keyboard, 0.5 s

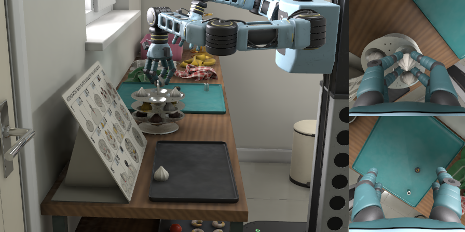R 53 343 2095, -29 94 -19, -53 0 85, 112, tips 18 -66 131, 19 66 131, -19 66 131, -19 -66 131. L -47 408 1712, 0 100 0, 78 0 63, 13, tips 19 15 131, 19 -15 131, -19 -15 131, -19 16 131. Base. Camera 564, 0 30 95, 100 -1 0

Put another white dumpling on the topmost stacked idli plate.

R> x1 L> d1 f18 s1 x1 thumb 1 4 1 index 0 -8 3 middle 0 -7 3 ring 0 8 3
